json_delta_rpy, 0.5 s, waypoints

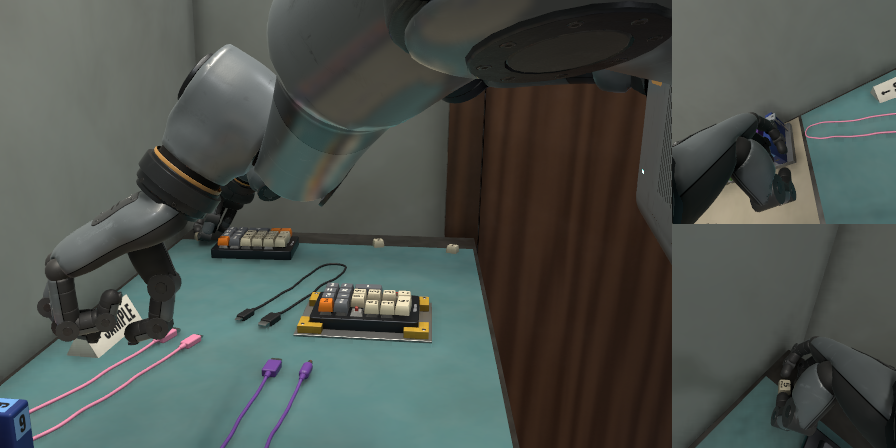R 806 -413 1, 37 29 -88, 45 -89 -10, 11, tips 17 27 108, 26 65 109, 6 44 75, -13 40 66. L 560 224 108, 1 1 -100, -90 -43 -1, 9, tips 17 -28 108, 26 -64 109, 6 -44 74, -13 -40 67. Camera 243 672 348, 26 -93 -26, -96 -27 0

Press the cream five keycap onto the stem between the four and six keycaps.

{"right": {"position": {"x": -0.1, "y": 0.0, "z": -0.7}, "rotation": {"roll": 0.0, "pitch": -0.1, "yaw": 0.0}, "grip": 0.05, "thumb": {"thumb_x": 0.1, "thumb_y": 1.5, "thumb_z": 0.1}, "index": {"index_x": -0.5, "index_y": -5.2, "index_z": -0.8}, "middle": {"middle_x": 0.0, "middle_y": 0.0, "middle_z": -1.0}, "ring": {"ring_x": -0.1, "ring_y": 0.1, "ring_z": 0.0}}, "left": {"position": {"x": 0.3, "y": 0.2, "z": 0.1}, "grip": 0.10, "thumb": {"thumb_x": 0.0, "thumb_y": 0.0, "thumb_z": 0.1}, "index": {"index_x": -0.3, "index_y": 0.6, "index_z": -0.3}, "middle": {"middle_x": 0.0, "middle_y": 0.0, "middle_z": 0.1}, "ring": {"ring_x": -0.1, "ring_y": 0.0, "ring_z": -0.7}}}
